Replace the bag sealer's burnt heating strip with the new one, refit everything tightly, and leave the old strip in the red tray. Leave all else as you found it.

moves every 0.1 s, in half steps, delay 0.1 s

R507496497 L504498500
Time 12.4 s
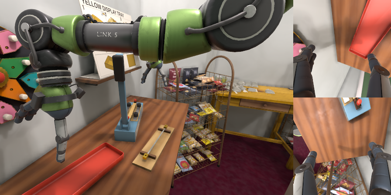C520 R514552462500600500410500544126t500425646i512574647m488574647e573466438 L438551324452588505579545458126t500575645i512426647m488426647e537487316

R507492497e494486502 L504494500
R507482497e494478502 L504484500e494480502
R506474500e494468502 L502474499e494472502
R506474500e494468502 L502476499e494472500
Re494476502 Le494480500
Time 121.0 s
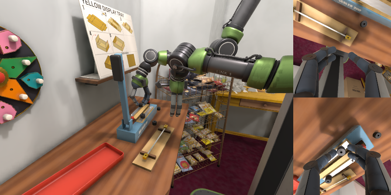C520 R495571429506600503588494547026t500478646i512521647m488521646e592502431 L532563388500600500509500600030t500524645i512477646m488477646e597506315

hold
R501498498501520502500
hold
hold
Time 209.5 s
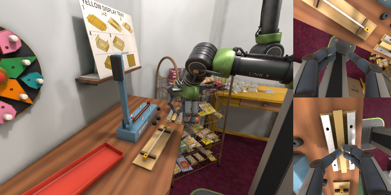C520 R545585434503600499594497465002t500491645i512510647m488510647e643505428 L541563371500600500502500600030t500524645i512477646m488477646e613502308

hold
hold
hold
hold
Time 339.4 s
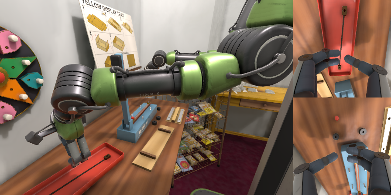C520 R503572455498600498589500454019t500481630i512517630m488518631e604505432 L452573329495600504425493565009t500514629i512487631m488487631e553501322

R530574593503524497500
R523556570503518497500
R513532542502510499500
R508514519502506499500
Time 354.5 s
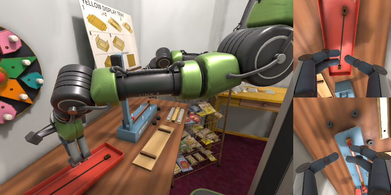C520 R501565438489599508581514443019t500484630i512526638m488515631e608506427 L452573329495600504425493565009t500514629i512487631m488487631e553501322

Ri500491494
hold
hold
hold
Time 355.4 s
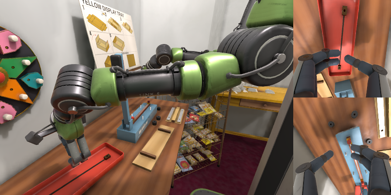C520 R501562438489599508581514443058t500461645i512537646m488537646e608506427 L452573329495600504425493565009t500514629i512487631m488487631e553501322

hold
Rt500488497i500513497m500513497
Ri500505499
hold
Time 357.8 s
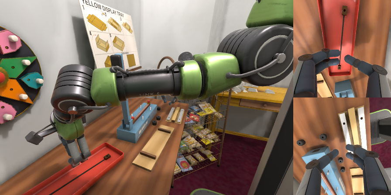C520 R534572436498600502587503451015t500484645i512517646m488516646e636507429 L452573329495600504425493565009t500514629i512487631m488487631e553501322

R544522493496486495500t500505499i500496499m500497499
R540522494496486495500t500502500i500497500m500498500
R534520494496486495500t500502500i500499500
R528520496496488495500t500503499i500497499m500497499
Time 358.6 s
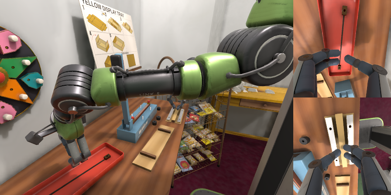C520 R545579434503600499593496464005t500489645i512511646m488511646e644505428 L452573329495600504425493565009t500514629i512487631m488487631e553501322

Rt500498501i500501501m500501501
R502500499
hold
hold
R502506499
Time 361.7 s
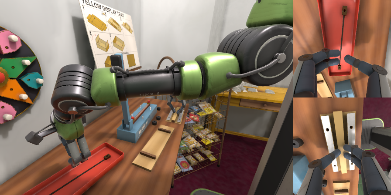C520 R545585434504600499594496465006t500488645i512511647m488510646e643505428 L452573329495600504425493565009t500514629i512487631m488487631e553501322

Rt500505500i500494500m500496501
hold
Rt500505500m500496500
Rt500501500i500498499m500498499
Rt500504498i500495498m500496498
Rt500507496i500493496m500493496
R502502499t500508496
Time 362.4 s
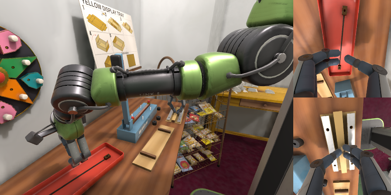C520 R545585434504600499594496465002t500491646i512509647m488510647e643505428 L452573329495600504425493565009t500514629i512487631m488487631e553501322

Rm500493497
R502500501
hold
hold
R502500499
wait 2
R502498499
R502496499
R502492499
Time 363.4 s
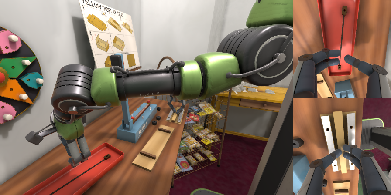C520 R546585434504600499594496465002t500491645i512510647m488510647e643505428 L452573329495600504425493565009t500514629i512487631m488487631e553501322

R500488500
R502486501
R502484501
hold
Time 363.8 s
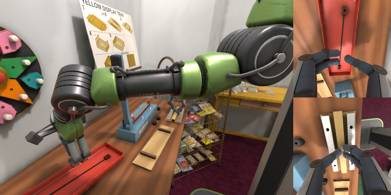C520 R546584434504600499594496465002t500491645i512510647m488510647e643505428 L452573329495600504425493565009t500514629i512487631m488487631e553501322

R502490499
R502496499
hold
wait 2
R502486499
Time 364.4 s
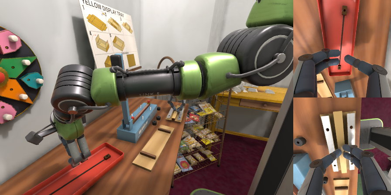C520 R545582434504600499594496465002t500491645i512510647m488510647e644505428 L452573329495600504425493565009t500514629i512487631m488487631e553501322

R499476498
R491466490
R480464481
R465466467
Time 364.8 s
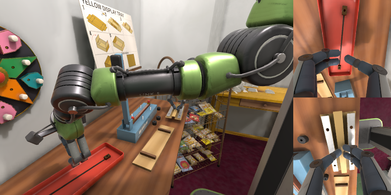C520 R545579433504600499594496465002t500491645i512510647m488510647e644505428 L452573329495600504425493565009t500514629i512487631m488487631e553501322

R454468457
R445470448
R442470444500502500500
R437468442
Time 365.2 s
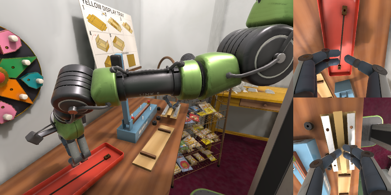C520 R536574426504600499594496465002t500491645i512510647m488510647e638506430 L452573329495600504425493565009t500514629i512487631m488487631e553501322

R436466440
R434468440
R437468442498500501500
R441472449
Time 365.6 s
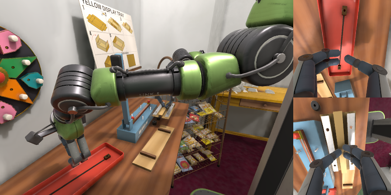C520 R525568416504600499593496464002t500491645i512510647m488510647e625507429 L452573329495600504425493565009t500514629i512487631m488487631e553501322

R447476455
R457482467
R468486476
R481492487
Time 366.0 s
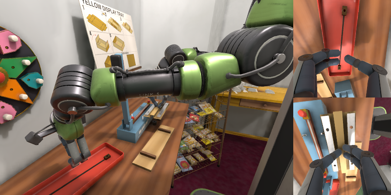C520 R516565408504600499593496464002t500491645i512510647m488510647e615507426 L452573329495600504425493565009t500514629i512487631m488487631e553501322

R492494494
hold
hold
R502498501
hold
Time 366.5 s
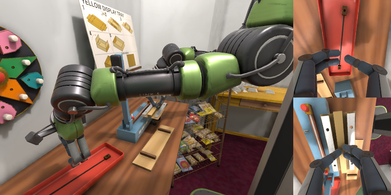C520 R514564407504600498593496465002t500491645i512510647m488510647e612506425 L452573329495600504425493565009t500514629i512487631m488487631e553501322

R495498504
R484498509
R467498514
R452498521
R444498523
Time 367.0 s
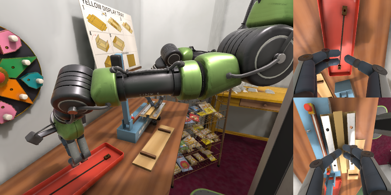C520 R511564408504600498593496465002t500491645i512510647m488510647e609506424 L452573329495600504425493565009t500514629i512487631m488487631e553501322

R444498523
R452500521
R463500515
R474504512
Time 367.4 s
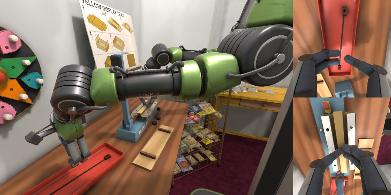C520 R501564412504600498593495465002t500491645i512510647m488510647e601504423 L452573329495600504425493565009t500514629i512487631m488487631e553501322

R486510508
R492510507501498502500
hold
hold
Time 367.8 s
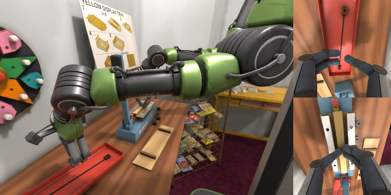C520 R498566413504600498593496465002t500491645i512510647m488510647e597503423 L452573329495600504425493565009t500514629i512487631m488487631e553501322

hold
hold
R504500499
R504502499
R504504499
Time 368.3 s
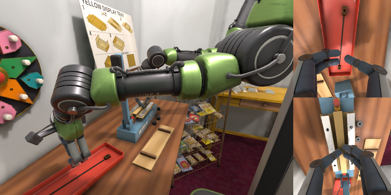C520 R497567413504600499594496465002t500491645i512510647m488510647e597503423 L452573329495600504425493565009t500514629i512487631m488487631e553501322

R502508501
R502510501
R502512501
R502510501
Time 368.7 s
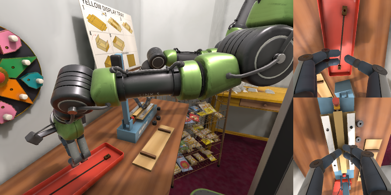C520 R497568413504600499594496465002t500491645i512510647m488510647e597503423 L452573329495600504425493565009t500514629i512487631m488487631e553501322

R502510501
R502512501
R502514501
R502512499
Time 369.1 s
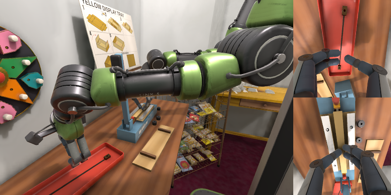C520 R497571413504600499594496465002t500491645i512510647m488510647e597503423 L452573329495600504425493565009t500514629i512487631m488487631e553501322

R502510499
R502508499
R502504501
R502498501
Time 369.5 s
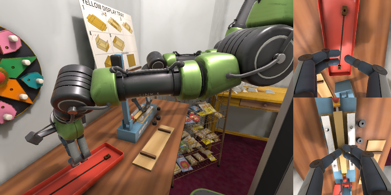C520 R497572413504600499594496465002t500491645i512510647m488510647e596503423 L452573329495600504425493565009t500514629i512487631m488487631e553501322

hold
hold
hold
hold
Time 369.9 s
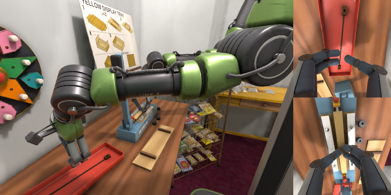C520 R497572413504600499594496465002t500491645i512510647m488510647e596503423 L452573329495600504425493565009t500514629i512487631m488487631e553501322

hold
Rt500507497i500493497
Rt500500498i500499498m500499498
Rt500491500i500508500m500508500
Rt500486501i500513500m500513500
Rt500486501i500513500m500513500
Rt500492500i500508500m500508500
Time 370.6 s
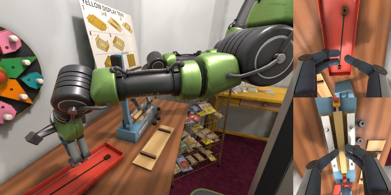C520 R497572413504600499594496465019t500481645i512517647m488517647e596503423 L452573329495600504425493565009t500514629i512487631m488487631e553501322

Rt500497500
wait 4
R502494501
R502488501
R502480501
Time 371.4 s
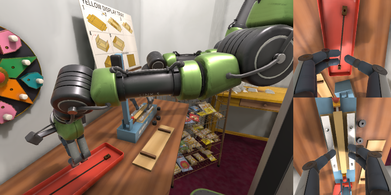C520 R497572413504600499594496465029t500476646i512522646m488522646e596503423 L452573329495600504425493565009t500514629i512487631m488487631e553501322

R506472500500504500500
R511460501500512500500
R523454501500528500500
R543462504502554501500
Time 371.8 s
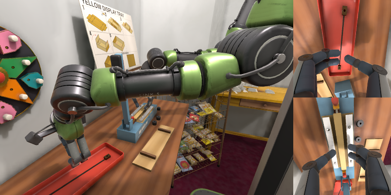C520 R498568413503600499593496463029t500476646i512522646m488522646e597503423 L452573329495600504425493565009t500514629i512487631m488487631e553501322

R562478507502580501500
R575492507505596503500
R578502508505604503500
R574514511503606503500
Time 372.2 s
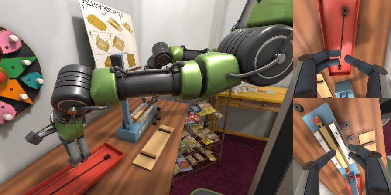C520 R506563414502600498571497430029t500476646i512522646m488522646e602505423 L452573329495600504425493565009t500514629i512487631m488487631e553501322

R565530516501606502500
R553560524498604501500
R538580530496594499500
R521582536493572498500
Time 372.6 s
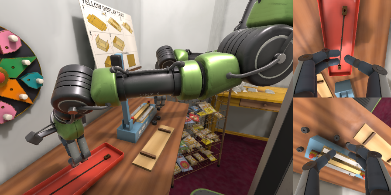C520 R517568416499600498517499401029t500476646i512522646m488522646e604505423 L452573329495600504425493565009t500514629i512487631m488487631e553501322

R507568531493548498500
R500540521496526499500
hold
hold
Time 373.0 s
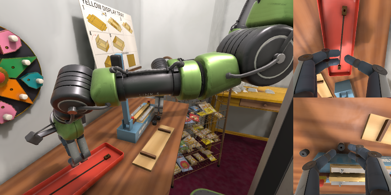C520 R520580421499600495482495402029t500476646i512522646m488522646e600504423 L452573329495600504425493565009t500514629i512487631m488487631e553501322

hold
R502510499
R502520499
R502528501
